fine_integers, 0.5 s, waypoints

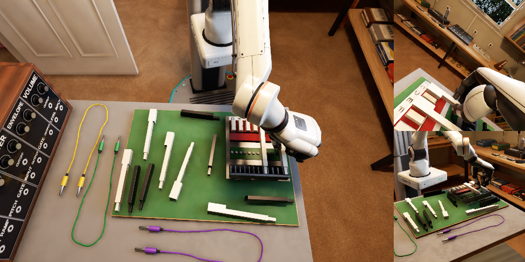R 663 38 921, 1 2 -100, 22 97 2, 8, tips 21 50 176, 33 79 178, 9 79 178, -15 61 79, -31 60 72. Camera 894 -259 1545, -47 7 -88, 20 98 -3
66331,3757,92071,3510,31095,270,756,2138,5033,17637,3326,7939,17792,873,7900,17809,-1457,6115,7934,-3134,5970,7177

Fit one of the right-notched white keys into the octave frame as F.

66337,3755,92098,3510,31093,269,1284,2118,4709,17666,3332,8258,17831,884,8086,17813,-1489,6158,7907,-3075,5963,7172
